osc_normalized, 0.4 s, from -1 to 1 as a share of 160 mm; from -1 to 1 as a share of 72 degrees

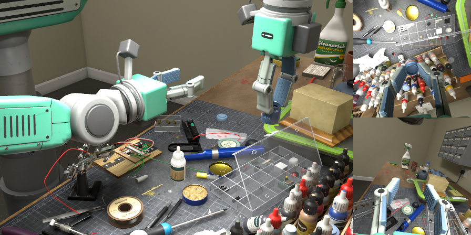R 415 158 195, 0 100 0, 100 0 0, 48. L 595 157 207, -2 0 -100, 10 100 0, 24. Base. Camera 838 -309 440, -62 64 -46, 72 69 0

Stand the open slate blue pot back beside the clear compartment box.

[0.000, -0.004, 0.001, 0.000, 0.000, 0.000, 0.17, 0.147, -0.084, -0.382, 0.000, 0.000, 0.000, 1.00, 0.000, 0.000, 0.000]
